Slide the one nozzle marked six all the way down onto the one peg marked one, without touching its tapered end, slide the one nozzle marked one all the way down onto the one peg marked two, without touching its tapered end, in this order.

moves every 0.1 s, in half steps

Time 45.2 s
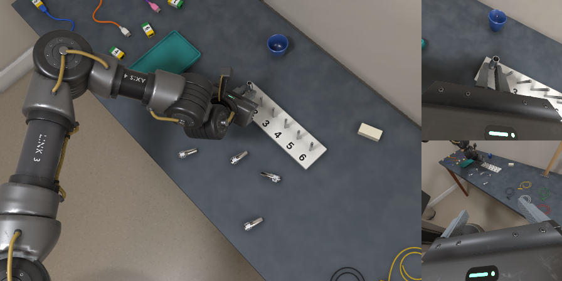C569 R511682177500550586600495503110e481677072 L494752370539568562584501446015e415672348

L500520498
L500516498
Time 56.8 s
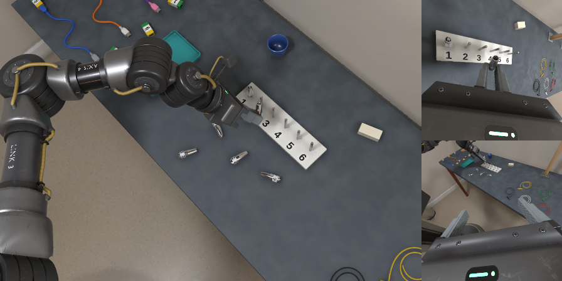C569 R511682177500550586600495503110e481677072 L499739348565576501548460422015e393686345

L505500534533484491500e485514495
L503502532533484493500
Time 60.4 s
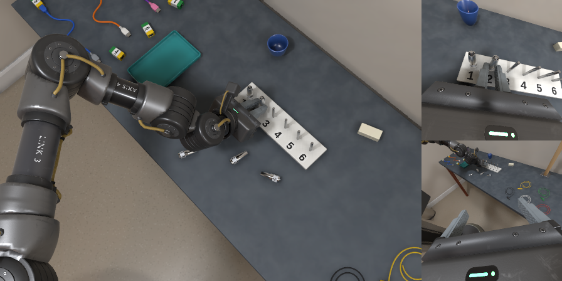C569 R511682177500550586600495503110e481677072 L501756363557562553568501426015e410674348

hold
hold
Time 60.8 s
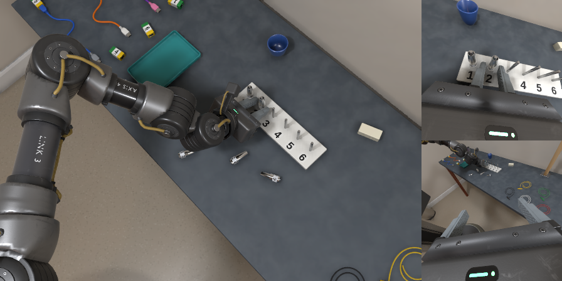C569 R511682177500550586600495503110e481677072 L501756362557562553568501426027e411674348

L496492496
L491484493
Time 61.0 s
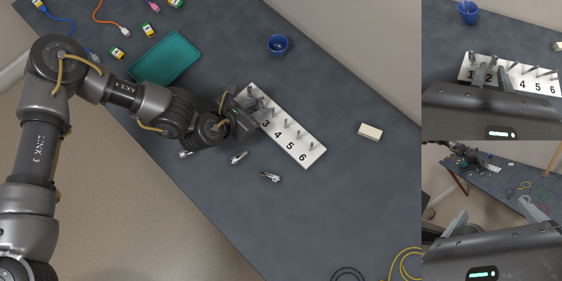C569 R511682177500550586600495503110e481677072 L501755362557562553567501426027e410674348

L485476488
L480460482
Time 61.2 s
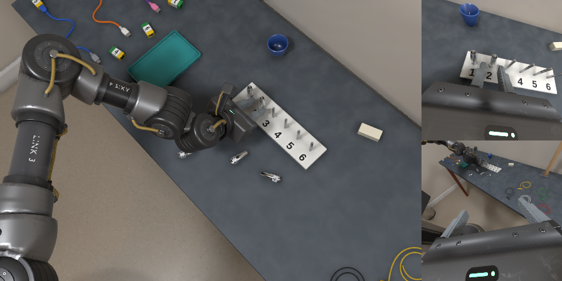C569 R511682177500550586600495503110e481677072 L499752360557562553568501426027e407674348

L471444475
L467430469500500500540
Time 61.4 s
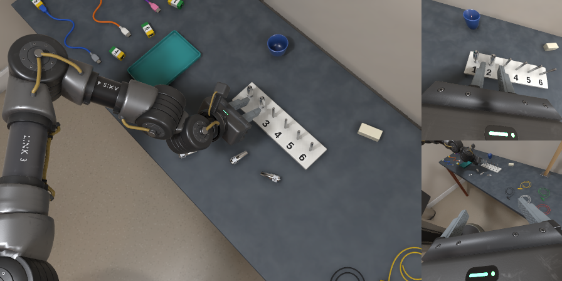C569 R511682177500550586600495503110e481677072 L495745357558562553567501426027e402674348

L468420467500500500540
L473422473500500500540
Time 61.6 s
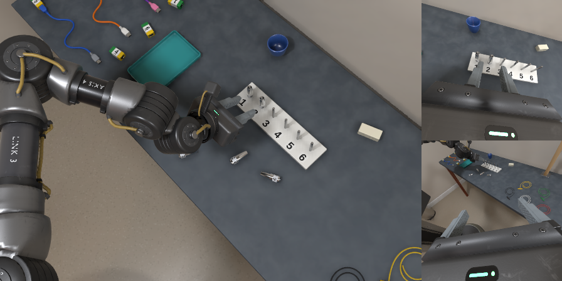C569 R510682177500550586600495503110e481677072 L492736353558562553567501426044e397673347

L478430480500500500540
L483444488500498500529
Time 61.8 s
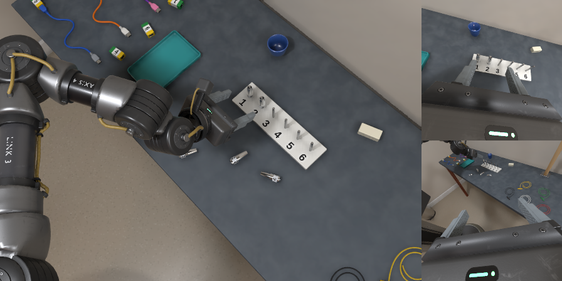C569 R511682177500550586600495503110e481677072 L490729351558562553567500426072e395673347

L489462491
L496478496
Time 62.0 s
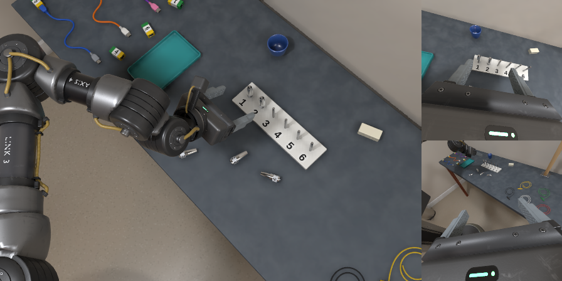C569 R511682177500550586600495503110e481677072 L488725351558562553567500426080e396672347

L500492498
hold
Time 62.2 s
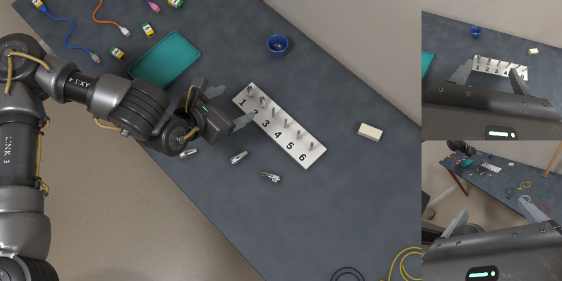C569 R511682177500550586600495503110e481677072 L489725350558562553568500426080e396672347

hold
hold
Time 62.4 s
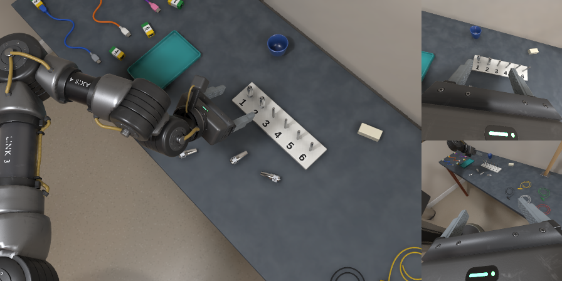C569 R511682177500550586600495503110e481677072 L489725351558562553568500426080e397672347

hold
hold
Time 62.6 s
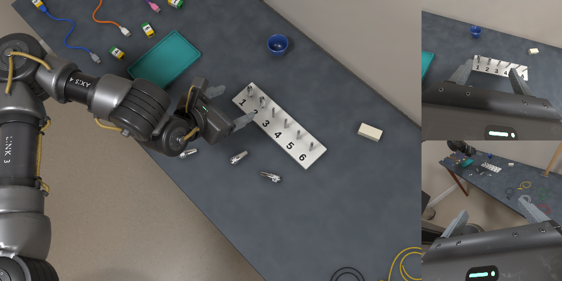C569 R511682177500550586600495503110e481677072 L489725351558562553568500426080e397672347

hold
hold
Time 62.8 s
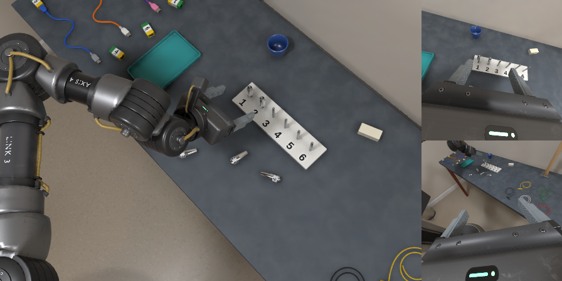C569 R511682177500550586600495503110e481677072 L489725351558562553568500426080e397672347

hold
hold
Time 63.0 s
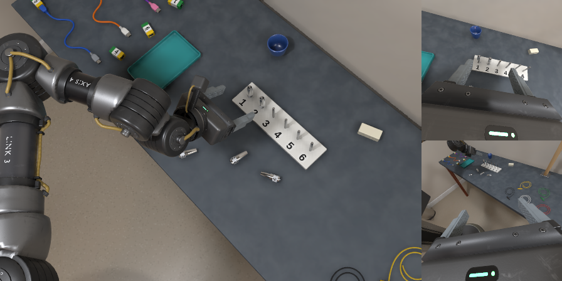C569 R511682177500550586600495503110e481677072 L489725351558562553568500426080e397672347

done
